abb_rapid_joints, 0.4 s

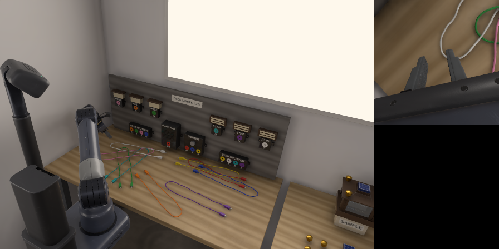R joints -46 64 41 -29 69 83, 596 403 70, 42 -22 -88, -47 -88 0, 34. Torso joints 425. Base. Camera -561 -721 1037, 78 38 -49, 46 -89 4
MoveAbsJ [-45.5,64.2,40.9,-29.0,68.9,82.8], vmax, fine, tool0;
g_MoveTo 33.7;
Set_torso [424.5];
Set_base [0.0,0.0,0.0];

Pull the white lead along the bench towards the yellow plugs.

MoveAbsJ [-45.1,64.6,40.9,-29.0,68.2,83.0], vmax, fine, tool0;
g_MoveTo 28.7;
